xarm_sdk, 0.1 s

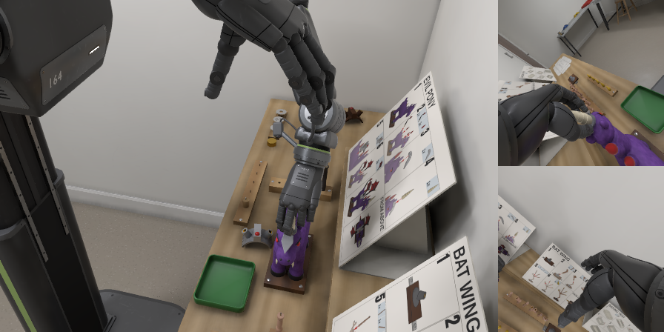R 490 -242 603, 0 0 -100, 100 0 0, 81, tips 13 -10 103, 18 89 104, 3 90 105, -11 90 102, -24 88 86. L 506 -20 228, 0 1 -100, 17 99 1, 21, tips 13 -22 105, 20 -56 105, 6 -56 105, -8 -34 55, -18 -33 50. Base. Camera 555 -587 796, -17 77 -62, 97 23 2
right.set_servo_cartesian([490.0, -241.6, 602.9, -179.9, 0.0, 90.0])
right.set_gripper_position(850)
right.move_thumb(12.5, -10.4, 103.3)
right.move_index(17.8, 89.0, 104.3)
right.move_middle(3.3, 89.6, 105.3)
right.move_ring(-10.5, 89.9, 102.2)
right.move_little(-23.7, 87.8, 85.8)
left.set_servo_cartesian([505.6, -20.3, 228.2, 179.3, 0.1, 170.2])
left.set_gripper_position(226)
left.move_thumb(12.8, -22.1, 104.8)
left.move_index(20.1, -56.3, 105.4)
left.move_middle(5.6, -56.1, 104.9)
left.move_ring(-8.5, -33.7, 55.4)
left.move_little(-18.0, -32.6, 50.0)
base.move(0.0, 0.0, 0.0)

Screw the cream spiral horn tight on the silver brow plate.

right.set_servo_cartesian([489.8, -242.0, 602.9, -179.9, 0.0, 90.0])
left.set_servo_cartesian([504.6, -20.9, 229.5, 180.2, 0.0, 201.2])
left.move_thumb(12.9, -22.1, 104.9)
left.move_index(20.1, -56.4, 105.5)
left.move_middle(4.9, -56.4, 105.8)
left.move_ring(-8.5, -34.4, 54.9)
left.move_little(-17.4, -32.7, 49.3)
base.move(-0.2, -0.1, 0.0)
